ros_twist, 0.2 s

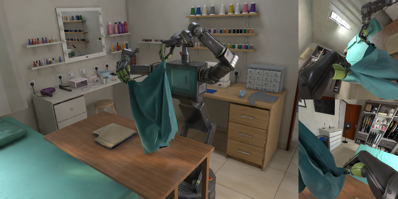R 553 -87 1269, 12 51 -85, 97 13 22, 0, tips 16 53 123, 24 56 127, 5 44 123, -13 47 122, -28 49 109. L 540 176 1412, 42 -13 -90, -36 88 -30, 0, tips 14 -45 124, 22 -53 127, 2 -47 125, -12 -46 121, -28 -49 109. Base. Camera 1557 911 1644, -72 -61 -34, -63 78 -5

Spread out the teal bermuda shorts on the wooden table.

right_twist: {linear: {x: 0.030, y: -0.010, z: 0.034}, angular: {x: -0.21, y: -0.15, z: -0.18}}
right_gripper: {position: 0.000}
right_thumb: {thumb_x: 0.000, thumb_y: 0.000, thumb_z: 0.000}
right_index: {index_x: 0.000, index_y: 0.000, index_z: 0.000}
right_middle: {middle_x: 0.000, middle_y: 0.000, middle_z: 0.000}
right_ring: {ring_x: 0.000, ring_y: 0.000, ring_z: 0.000}
right_little: {little_x: 0.000, little_y: 0.000, little_z: 0.000}
left_twist: {linear: {x: 0.039, y: 0.036, z: -0.036}, angular: {x: -0.18, y: 0.04, z: 0.59}}
left_gripper: {position: 0.000}
left_thumb: {thumb_x: 0.000, thumb_y: 0.000, thumb_z: 0.000}
left_index: {index_x: 0.000, index_y: 0.000, index_z: 0.000}
left_middle: {middle_x: 0.000, middle_y: 0.000, middle_z: 0.000}
left_ring: {ring_x: 0.000, ring_y: 0.000, ring_z: 0.000}
left_little: {little_x: 0.000, little_y: 0.000, little_z: 0.000}
cmd_vel: {linear: {x: 0.000, y: 0.000}, angular: {z: 0.00}}
